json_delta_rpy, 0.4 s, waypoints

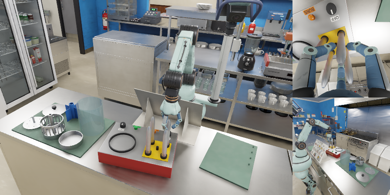R 510 47 221, 0 0 -100, 62 79 0, 31, tips 0 -24 146, 20 12 146, -21 12 146. Base. Camera 1302 254 852, -80 -33 -50, -40 91 3

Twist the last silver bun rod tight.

{"arm": {"grip": 0.13, "thumb": {"thumb_x": 0.0, "thumb_y": 5.8, "thumb_z": 0.1}, "index": {"index_x": -5.1, "index_y": -3.3, "index_z": 0.5}, "middle": {"middle_x": 6.8, "middle_y": -3.5, "middle_z": 0.1}}, "base": {"forward": -0.2, "left": 0.0, "turn_left": 0.0}}
